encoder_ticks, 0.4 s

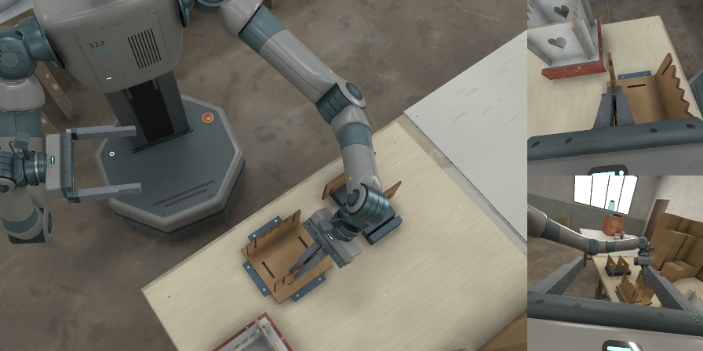R joints 37 21 5 144 -87 85 -1, 429 -72 342, 23 96 -15, 97 -22 8, 128. L joints 58 32 -36 78 -95 87 -48, 736 176 97, 13 -64 -76, -98 -20 0, 6. Torso joints 599. Base. Camera 952 -2 1298, -36 16 -92, 40 92 0
2466,2284,2103,3692,1057,3015,2031,128,2706,2411,1633,2932,964,3040,1506,6,599,0,0,2048

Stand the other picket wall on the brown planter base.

2466,2284,2103,3692,1057,3015,2031,128,2700,2409,1631,2921,965,3037,1489,0,599,0,0,2048
